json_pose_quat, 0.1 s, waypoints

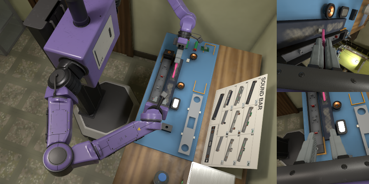R 426 -130 195, 0 72 -69, 100 0 0, 30. L 443 171 98, 1 -77 -64, 0 -64 77, 7. Base. Camera 486 -544 1160, -16 40 -90, 95 31 -2
{"right": {"position": [0.426, -0.130, 0.195], "rotation": [0.277, -0.650, -0.650, -0.279], "gripper": 0.030}, "left": {"position": [0.443, 0.171, 0.098], "rotation": [0.426, 0.905, 0.002, 0.003], "gripper": 0.007}, "base": [0.000, 0.000, 0.000]}

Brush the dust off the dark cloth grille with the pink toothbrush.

{"right": {"position": [0.427, -0.129, 0.195], "rotation": [0.278, -0.651, -0.651, -0.275]}, "left": {"position": [0.442, 0.249, 0.094], "rotation": [0.415, 0.910, 0.004, -0.001], "gripper": 0.000}, "base": [0.000, 0.000, 0.001]}
